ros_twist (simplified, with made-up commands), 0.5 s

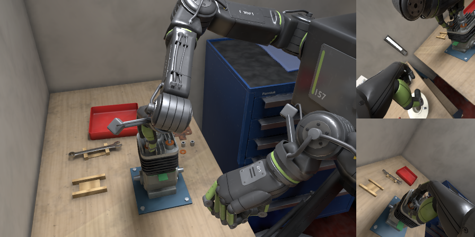R 503 -163 205, -1 -21 -98, -4 -98 21, 33, tips 14 22 124, 24 70 125, 6 70 125, -10 41 60, -22 40 54. L 435 136 233, 1 0 -100, -92 39 0, 18, tips 17 -23 106, 17 -70 108, 6 -44 74, -10 -40 66, -21 -39 60. Base. Camera 666 440 706, -31 -76 -57, -93 38 0

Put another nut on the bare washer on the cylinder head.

right_twist: {linear: {x: -0.007, y: -0.008, z: 0.082}, angular: {x: 0.01, y: 0.01, z: 0.17}}
right_gripper: {position: 0.031}
right_thumb: {thumb_x: 0.002, thumb_y: 0.002, thumb_z: 0.000}
right_index: {index_x: 0.000, index_y: 0.000, index_z: 0.000}
right_middle: {middle_x: 0.000, middle_y: -0.002, middle_z: 0.000}
right_ring: {ring_x: 0.000, ring_y: 0.000, ring_z: 0.004}
right_little: {little_x: 0.000, little_y: -0.001, little_z: 0.004}
left_twist: {linear: {x: 0.000, y: 0.000, z: 0.000}, angular: {x: 0.00, y: 0.00, z: 0.00}}
left_gripper: {position: 0.018}
left_thumb: {thumb_x: 0.000, thumb_y: 0.000, thumb_z: 0.000}
left_index: {index_x: 0.000, index_y: 0.000, index_z: 0.000}
left_middle: {middle_x: 0.000, middle_y: 0.000, middle_z: 0.000}
left_ring: {ring_x: 0.000, ring_y: 0.000, ring_z: 0.000}
left_little: {little_x: 0.000, little_y: 0.000, little_z: 0.000}
cmd_vel: {linear: {x: 0.000, y: 0.000}, angular: {z: 0.000}}
